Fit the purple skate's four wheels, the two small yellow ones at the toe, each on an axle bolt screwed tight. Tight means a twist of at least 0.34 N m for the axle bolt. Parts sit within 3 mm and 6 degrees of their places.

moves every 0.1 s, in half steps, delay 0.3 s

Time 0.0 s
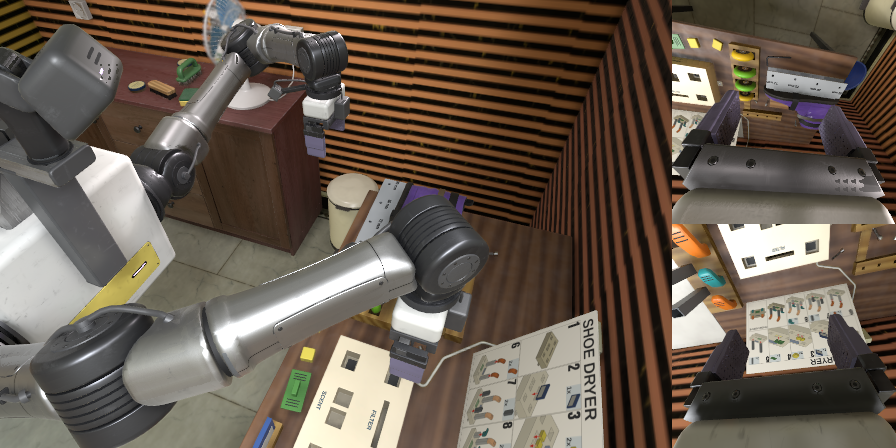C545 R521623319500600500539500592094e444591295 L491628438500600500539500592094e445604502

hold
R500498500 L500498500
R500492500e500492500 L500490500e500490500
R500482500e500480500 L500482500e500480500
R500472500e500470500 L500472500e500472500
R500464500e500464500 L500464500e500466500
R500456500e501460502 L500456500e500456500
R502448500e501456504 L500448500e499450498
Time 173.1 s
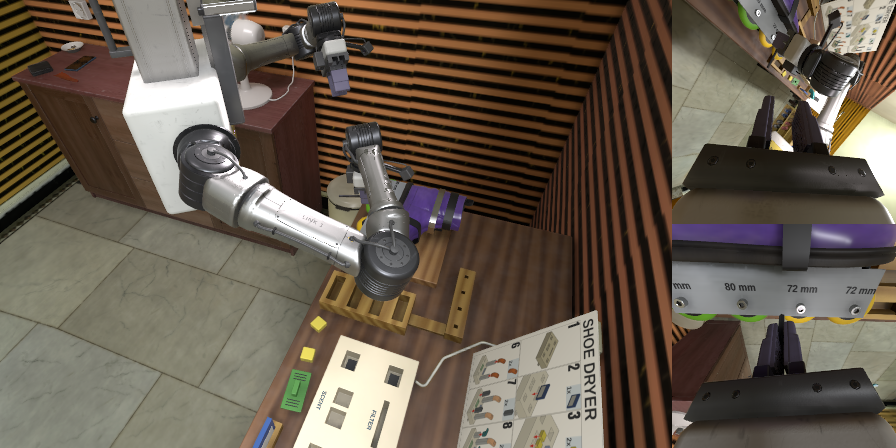C545 R517681449509600499490500400005e518647369 L500629490520571432520430432024e472636590

R509512513503422497500e500494498
R505512505503446497500
R501506502500468498500
R500502502500484500500
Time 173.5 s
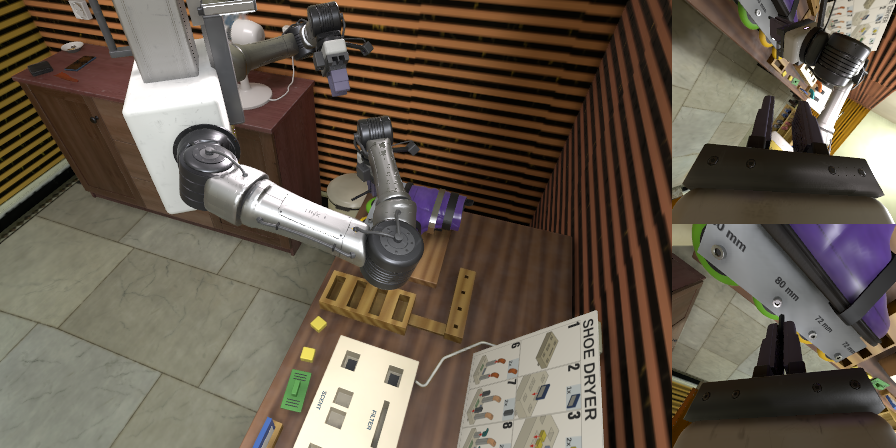C545 R522681456507600506557501418005e520645372 L500629490520571432520430432024e472636590

R500500502500494500500
hold
hold
R502512499
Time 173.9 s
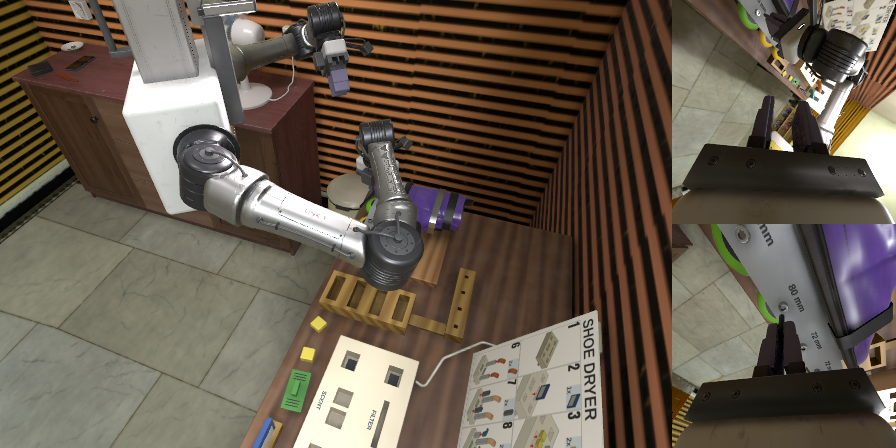C545 R522682457506599508578500437005e519645372 L500629490520571432520430432024e472636590

R502524499
R500528498500502500500
R500524500
R500518500
R500514500
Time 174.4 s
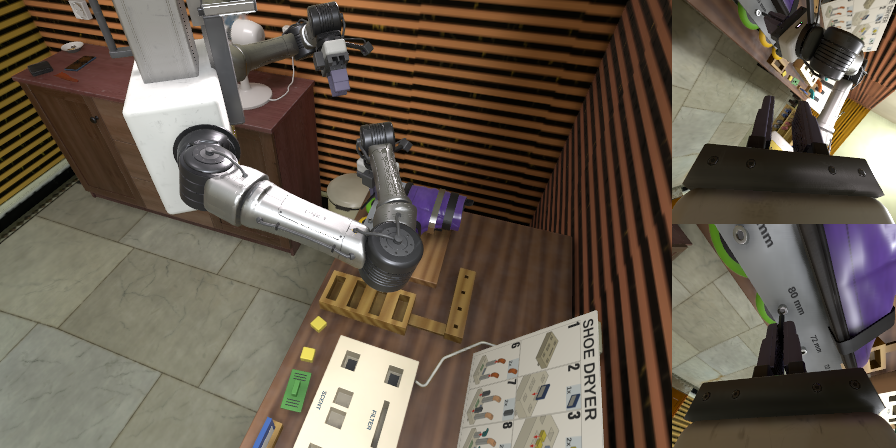C545 R523685457506599508578500437005e519646372 L500629490520571432520430432024e472636590

R499510498
R497508497500502500500
R497508497498512501500
R496508499498520501500
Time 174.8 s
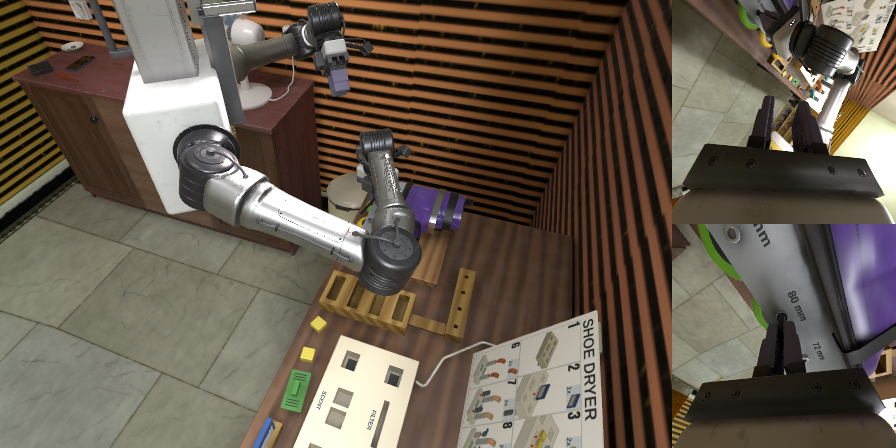C545 R523688457507599509577500437005e518648371 L500629490520571432520430432024e472636590

R496508501498526501500
R498504501500528500500
R498504501500528500500
R498504501500528500500
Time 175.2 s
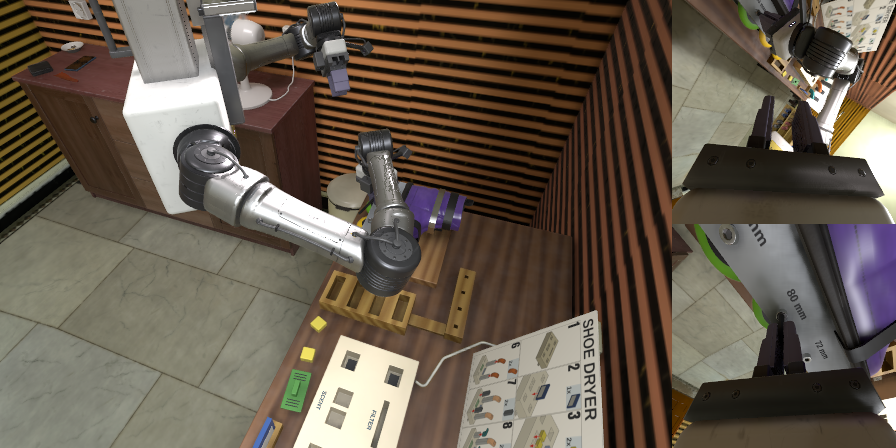C545 R522689457507599508573500431005e518649371 L500629490520571432520430432024e472636590

R498504501498522500500
R498504501500516500500
R498504500500514502500
R498504500500512502500
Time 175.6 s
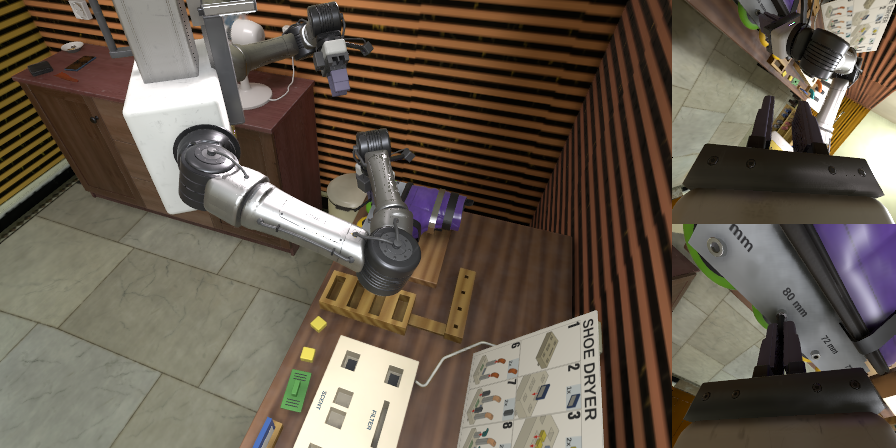C545 R522689457509599507560500420005e519650373 L500629490520571432520430432024e472636590

R498504500498512500500
R498506500500512500500
R498506500500514500500
R498500500500500500500
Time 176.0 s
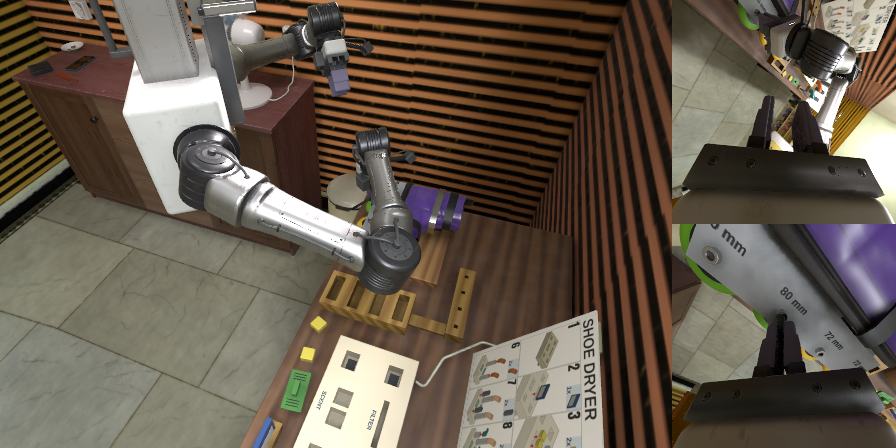C545 R522689458509599506553501415005e519650373 L500629490520571432520430432024e472636590

hold
hold
hold
hold
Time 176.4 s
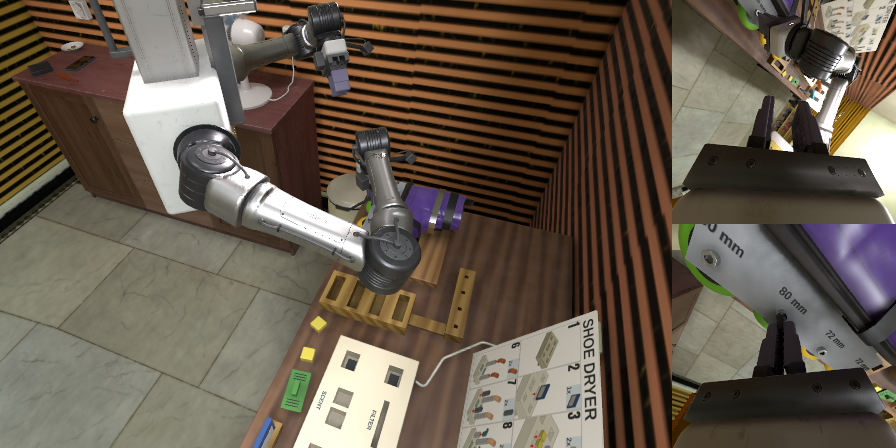C545 R522689458509599506551500414005e519650374 L500629490520571432520430432024e472636590

R498498500500500500500
R500496500500498500500
R501486502500496500500
R504474509502492500500
R511466523500486500500
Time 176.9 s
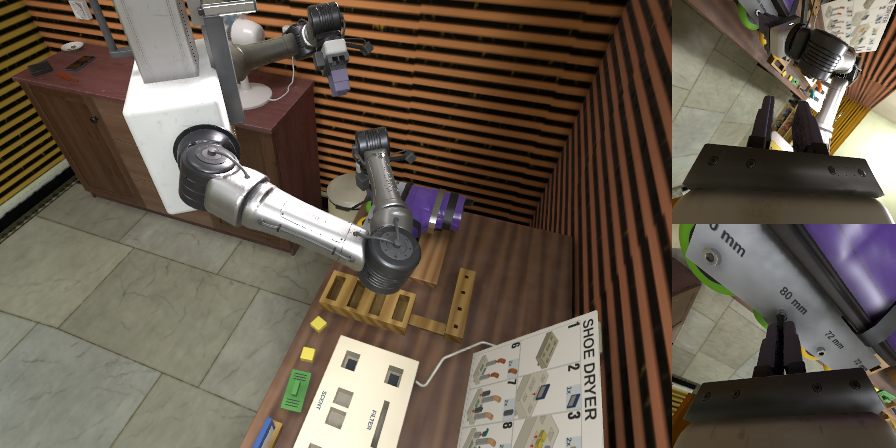C545 R522689458509599505552500415005e519650374 L500629490520571432520430432024e472636590

R520468538500482502500
R526474556500476500500
R530484563500472500500
R529496560500472500500
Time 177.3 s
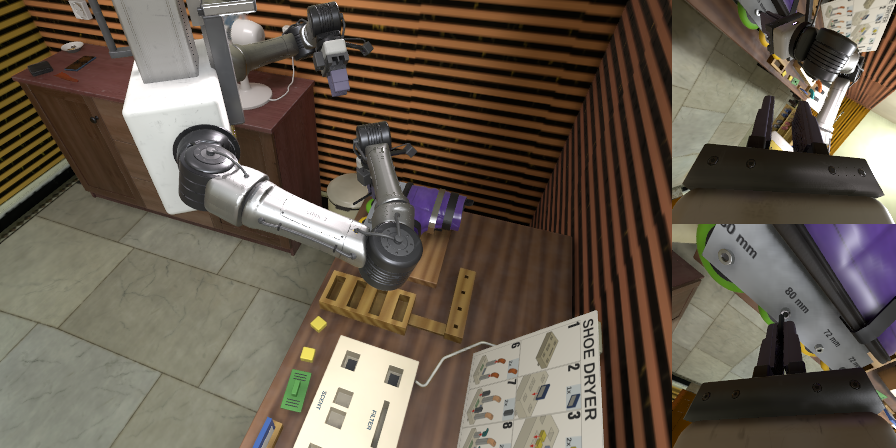C545 R522685460509599506557500418005e520648376 L500629490520571432520430432024e472636590

R523504549500474500500
R513508530500480498500
R507508514502486499500
hold
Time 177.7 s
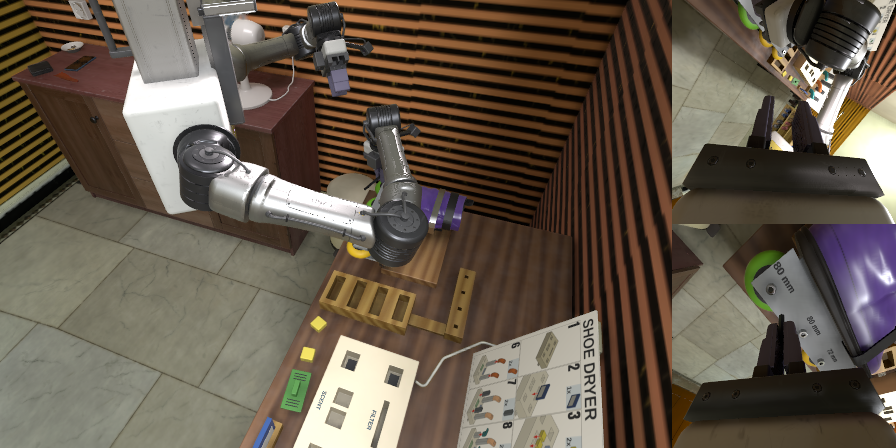C545 R528681472507600507571500430005e524646387 L500629490520571433520430432024e472636590

R500502500
hold
hold
R500512500
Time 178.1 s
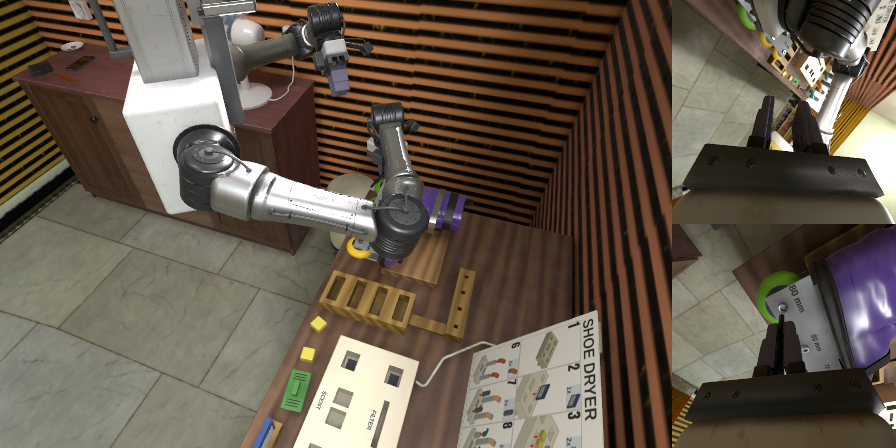C545 R530682476506599509579500438005e525646391 L500629490520571432520430432024e472636590

R502522500
R502526500
R500524502500502500500
R500520500
R500514500
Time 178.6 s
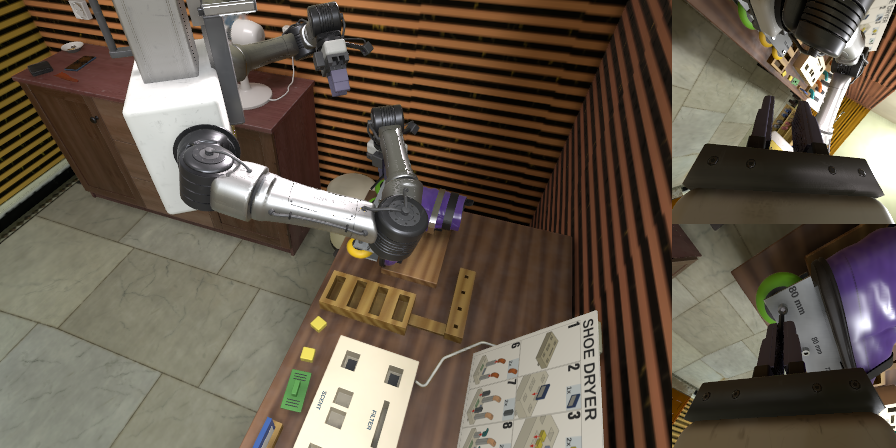C545 R530685476506599509579500438005e525647391 L500629490520571432520430432024e472636590

R500508498
R497508497498502501500
R497508497498510501500
R494508499498520501500
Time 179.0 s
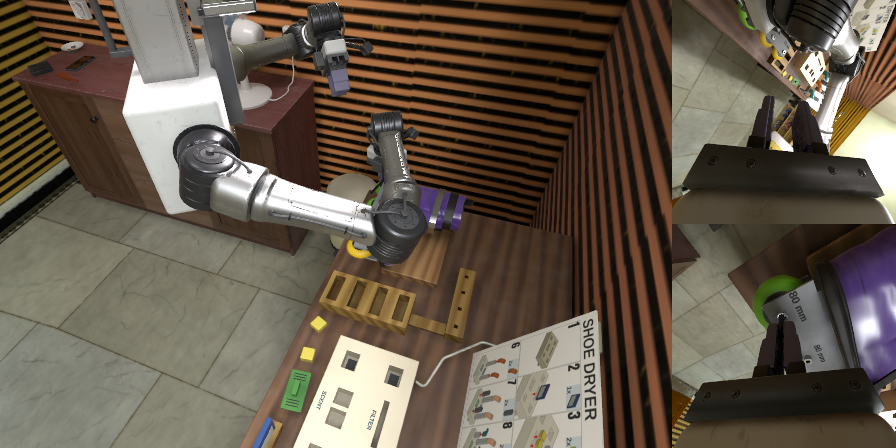C545 R530688476507599509578500438005e524649391 L500629490520571432520430432024e472636590

R494508501498526501500
R496508501498528501500
R495508503500526502500
R495508503500526502500
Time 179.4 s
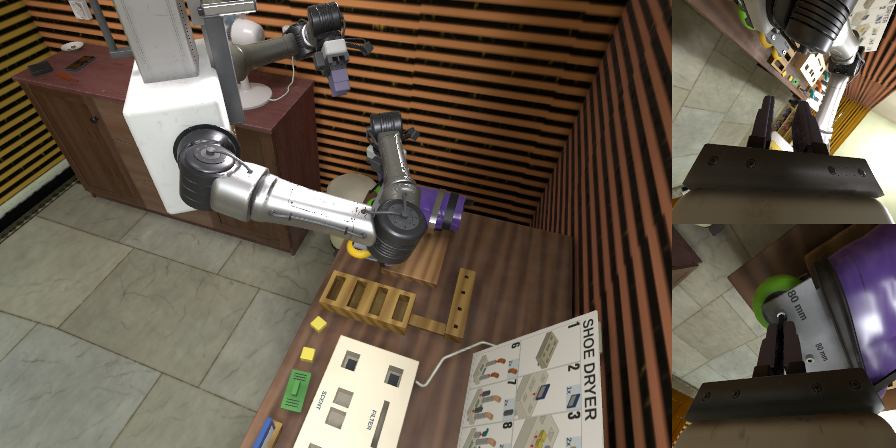C545 R530688476507599508574500432005e524650391 L500629490520571432520430432024e472636590

R495508503500528502500
R495508503500528502500
R495508503500526502500
R495508503500526502500
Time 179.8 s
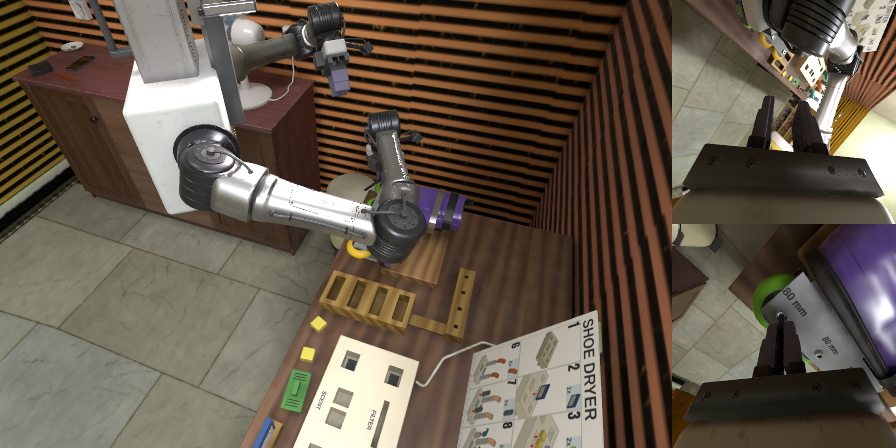C545 R530688477509599507559500420005e524651392 L500629490520571432520430432024e472636590

R495508503500528502500
R497508503500528502500
R497508503500526502500
R497508503500526502500
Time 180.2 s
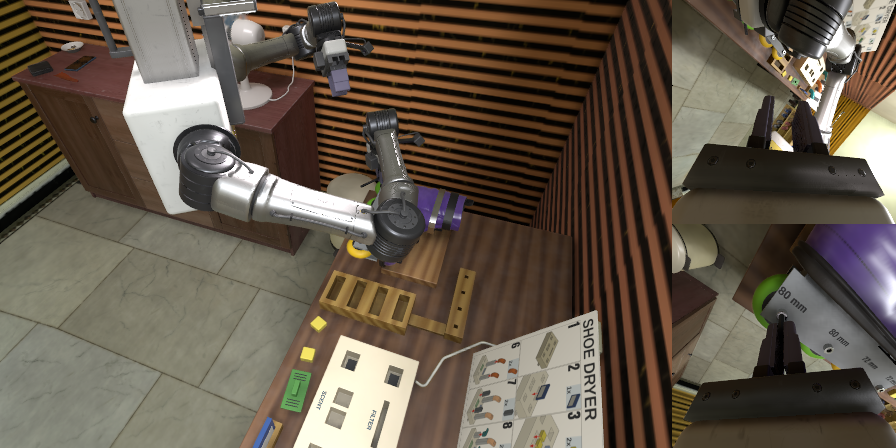C545 R529688477510599505543500410005e524652394 L500629490520571432520430432024e472636590

R497508505500526502500
R497508505500526502500
R497508505500528502500
R497508505500528502500
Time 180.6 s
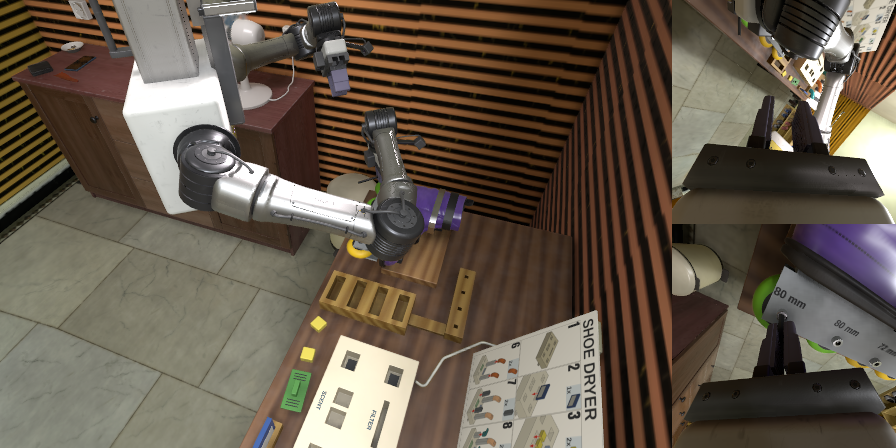C545 R529688478511599503525500403005e524653396 L500629490520571432520430432024e472636590

R497508505500526502500
R497508505501526502500
R499508506501526502500e501502506
R499508506501526502500e505486505
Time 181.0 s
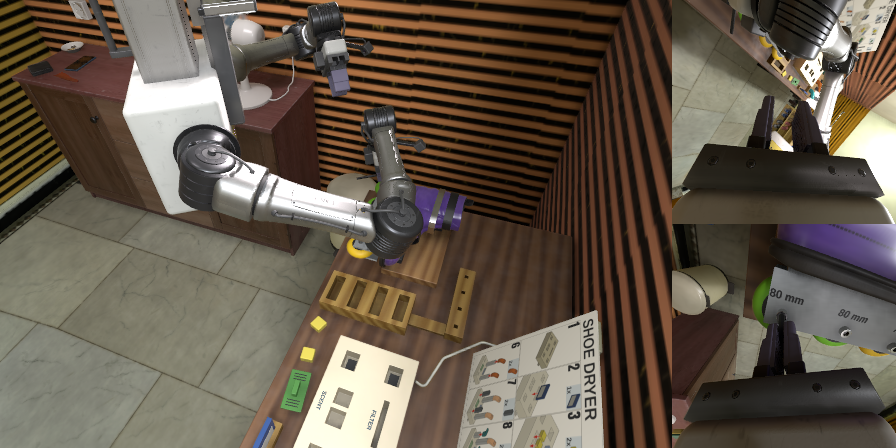C545 R529688479511599500505500400005e524654398 L500629490520571432520430432024e472636590

R499508506500526502500e507478504
R499508506500526502500
R499504506502528500500
R499504506502528500500
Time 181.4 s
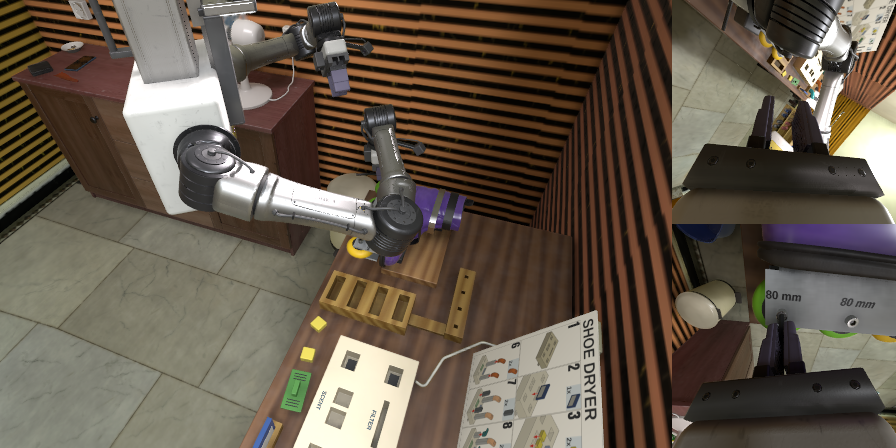C545 R529689480511599499487500401005e524653399 L500629490520571432520430432024e472636590

R499504506502528500500
R499504506502528500500e502492507
R499504506502530500500e505480503
R501504506502530500500
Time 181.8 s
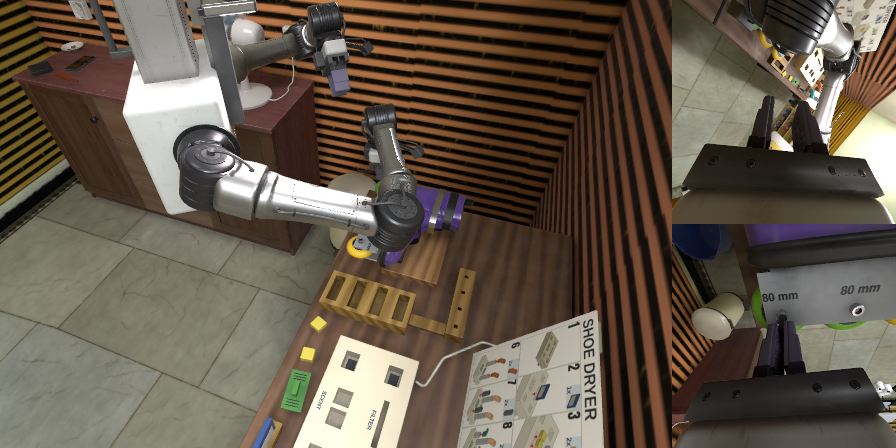C545 R529689480510599496469500405005e525652401 L500629490520571432520430432024e472636590

R501504506500530500500
R501504506500530498500
R500500502500500500500
hold
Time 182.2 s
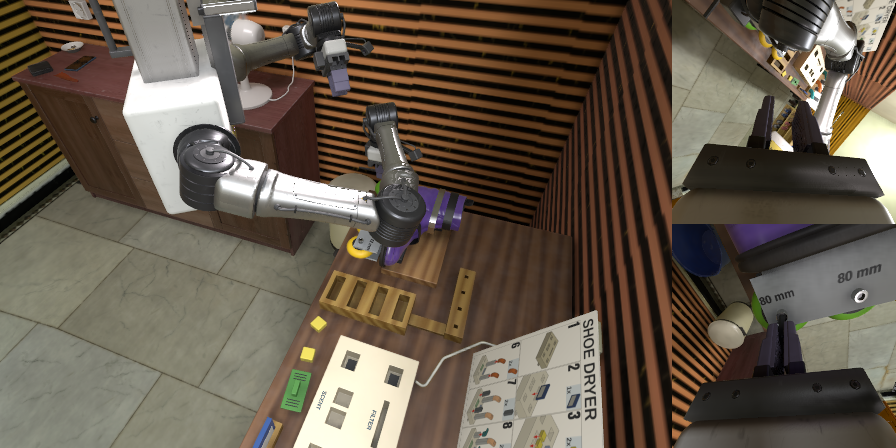C545 R529689481509599495451499413005e525649402 L500629490520571432520430432024e472636590

hold
hold
hold
hold
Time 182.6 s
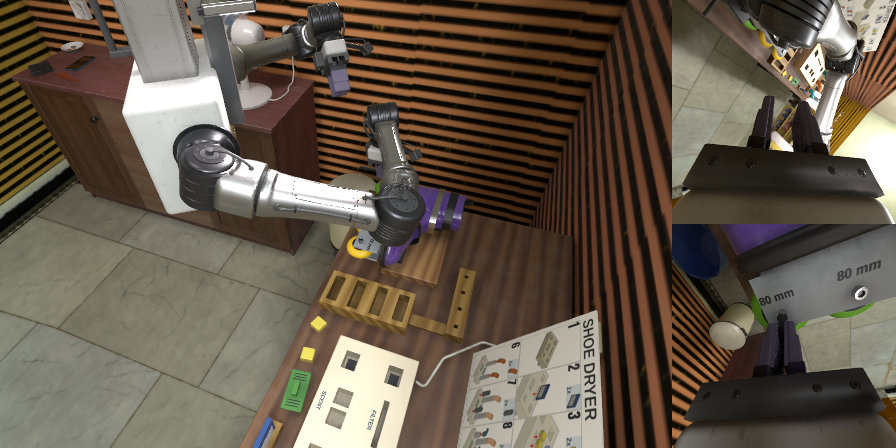C545 R529689481508600494450499413005e525650402 L500629490520571432520430432024e472636590

R498500501500502498500
R498496501502500499500
R498488500502498499500
R497476495504498499500
R496456485512500501500 L503504497
R495444468519502505500 L508508492
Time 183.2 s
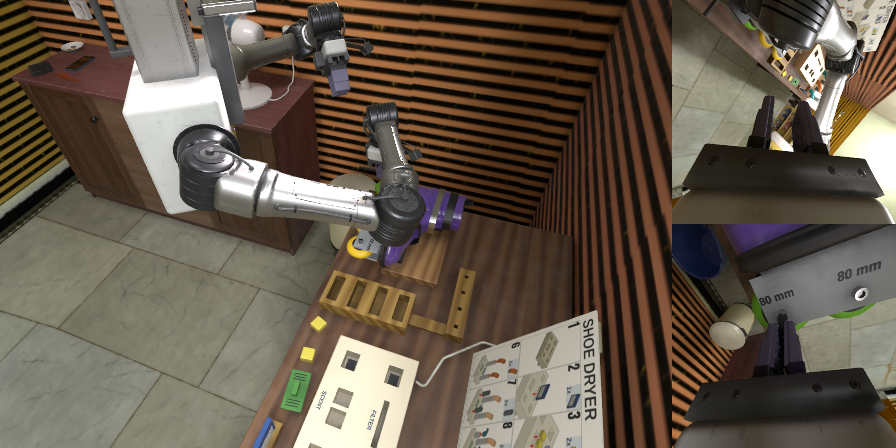C545 R529689481508600495451499413005e525649402 L500629490520571432520430432024e472636590

R498446450530504511500 L515516481
R495446435541506518500 L520520476
R494448424548510522500 L526526471
R493454420550510524500 L529530466
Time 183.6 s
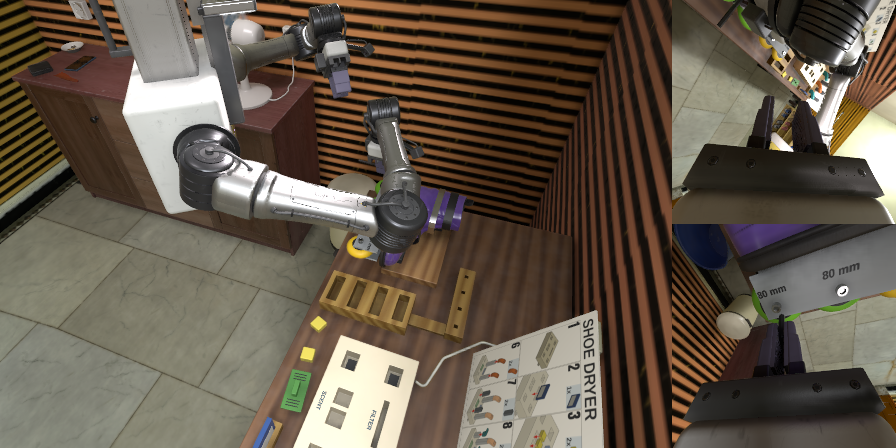C545 R529680477506600505451508413005e525647396 L501630489520571432520430432024e472636589

R492462430552510525500 L529532464
R490472446551508527500 L529532464
R491484469544508523500 L531532466
R493494488536506519500 L531530466
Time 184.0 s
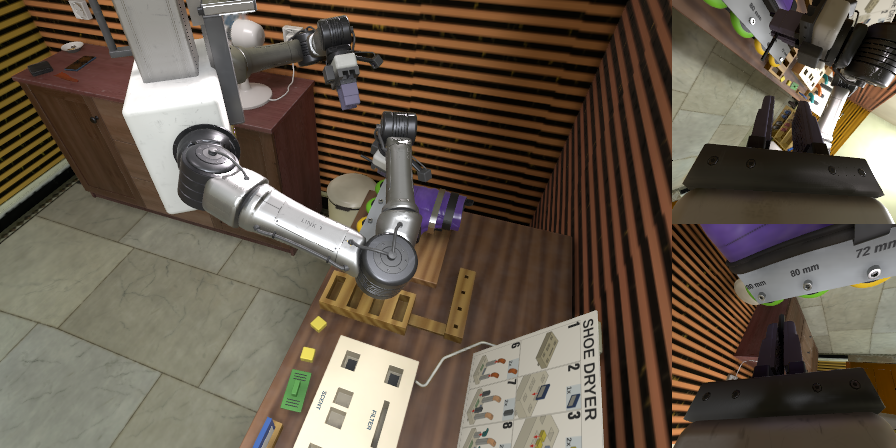C545 R527670461492592539443528423005e517650370 L507635483520571432520430432024e477640585

R494502501525504514500 L531530466
R497506503514502510500 L530530468
R499504504 L527528472
R500500502502500500500 L525522475
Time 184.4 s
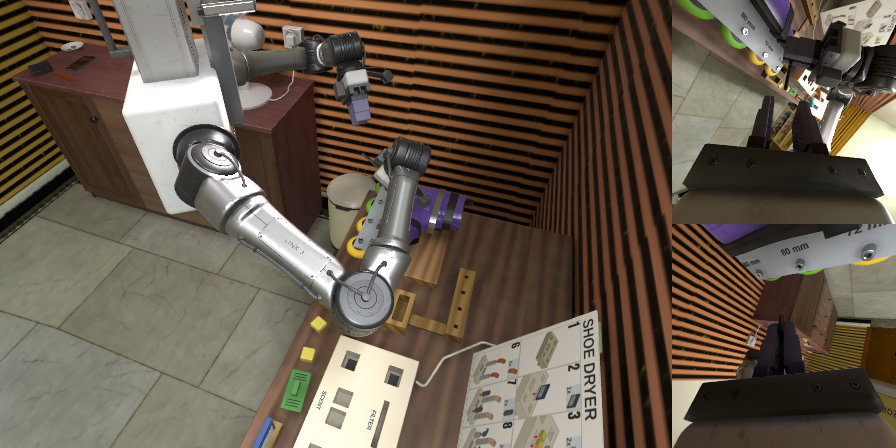C545 R525667455482574565434540436005e506655353 L513642475520571432520430432024e481643578

L517516481
L509510488
L505504495
hold
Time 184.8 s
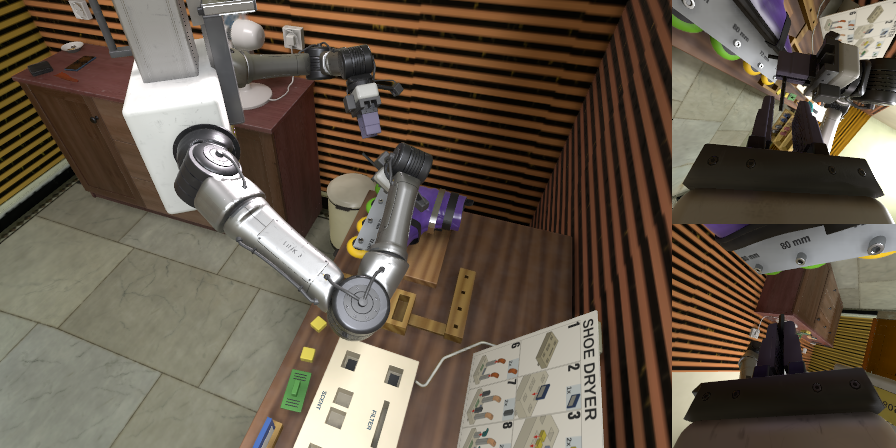C545 R525667456480571568432540438005e504657352 L519647469520571432520430432024e485647572

L500500500
hold
L498500500500500500493
L499504496
L500510490
